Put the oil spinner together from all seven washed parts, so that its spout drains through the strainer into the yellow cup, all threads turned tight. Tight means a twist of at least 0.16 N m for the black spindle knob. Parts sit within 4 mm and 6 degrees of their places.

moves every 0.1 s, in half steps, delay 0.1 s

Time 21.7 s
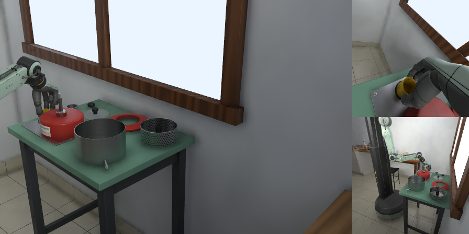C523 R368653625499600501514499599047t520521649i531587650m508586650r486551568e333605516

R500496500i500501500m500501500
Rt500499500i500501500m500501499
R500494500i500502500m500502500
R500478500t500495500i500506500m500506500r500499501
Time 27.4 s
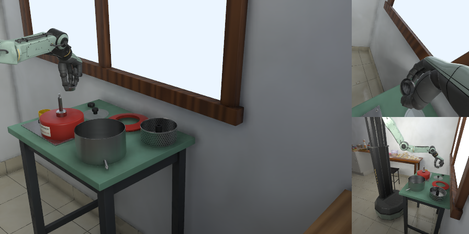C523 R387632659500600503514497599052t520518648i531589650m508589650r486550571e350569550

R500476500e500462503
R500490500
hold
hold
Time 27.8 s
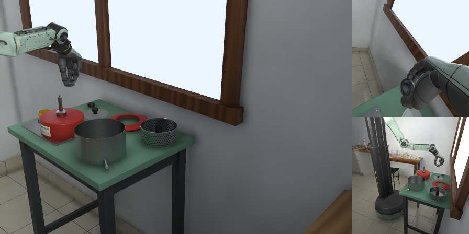C523 R387628660500600502514498599052t520518648i531589650m508589650r486550571e350562551

hold
hold
R489506481
R476516461
R464528437499496498500
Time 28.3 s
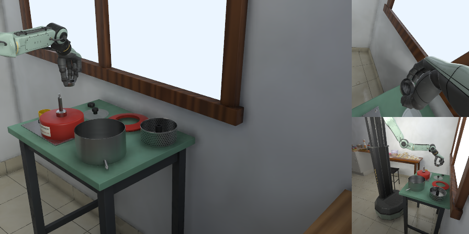C523 R386629658500600502514498599052t520518648i531589650m508589650r486550571e349563549

R455534422499494498500
R449538414500494500500
R447540412500492503500
R455536422498494501500
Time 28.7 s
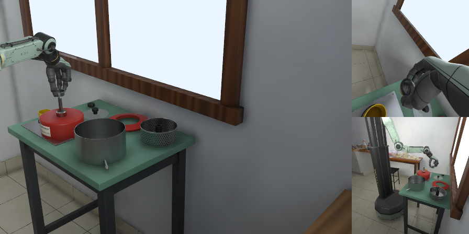C523 R377636642501600502511497599052t520518648i531589650m508589650r486550571e341571533

R462530436498496501500
R472522451500496500500
R479516465
R489508481
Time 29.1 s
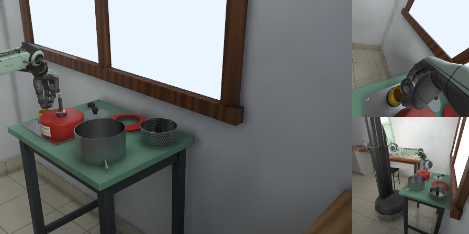C523 R369642627500600502507497600052t520518648i531589650m508589650r486550571e334575518

hold
R501500502498500501500
hold
R500500500
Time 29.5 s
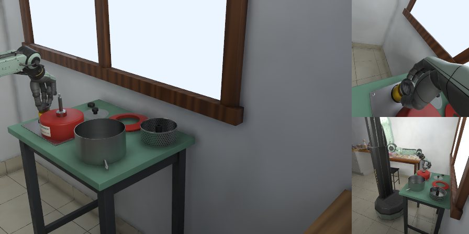C523 R368644625500600502507498600052t520518648i531589650m508589650r486550571e333575516

R500504500500500497500
R501510502
R501518502500500497500
R500522500
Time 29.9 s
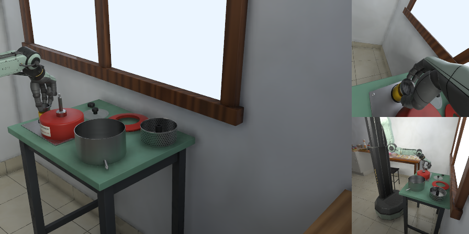C523 R368645625501600502506498600052t520518648i531589650m508589650r486550571e333575516

R500520500
R500516500
R500510500
R500508500
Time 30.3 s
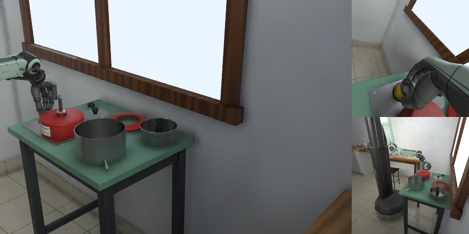C523 R368649625502600502506498600052t520518648i531589650m508589650r486550571e333575517

hold
hold
hold
Rt501503500i500499500m500498500
Rt500499500i500499500m500499500
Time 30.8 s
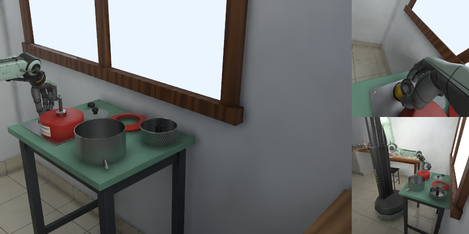C523 R368650625502600502506497600052t520518648i531589650m508589650r486550571e333575517

R500498500i500501500m500501500
Ri500501500
R500496500t500499500i500502500m500502500
R500492500i500502500m500502500
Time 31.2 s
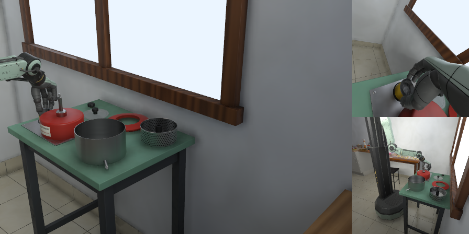C523 R368650625502600502506498600055t520516648i531590650m508590650r486550571e333575517

R500476500t500495500i500505500m500505500
R500458497498498501500t500494500i500509500m500509500r500499504
R505438486496488501500t500496500r500499506
R511426472493476500500t500499500r500499506
